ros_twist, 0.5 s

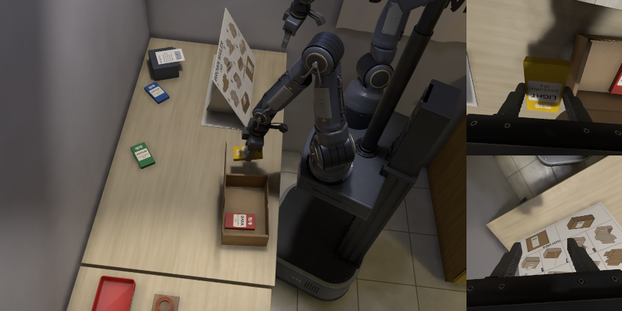R 399 -200 318, 13 0 -99, 0 100 0, 70. L 336 211 133, 14 7 -99, -46 89 0, 57. Base. Camera -21 1143 1485, 24 -53 -81, -88 -48 6

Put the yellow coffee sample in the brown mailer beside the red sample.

right_twist: {linear: {x: 0.001, y: 0.001, z: 0.000}, angular: {x: 0.00, y: 0.00, z: 0.00}}
right_gripper: {position: 0.070}
left_twist: {linear: {x: -0.087, y: 0.199, z: -0.016}, angular: {x: 0.00, y: -0.01, z: 0.00}}
left_gripper: {position: 0.054}
cmd_vel: {linear: {x: 0.000, y: 0.000}, angular: {z: 0.000}}
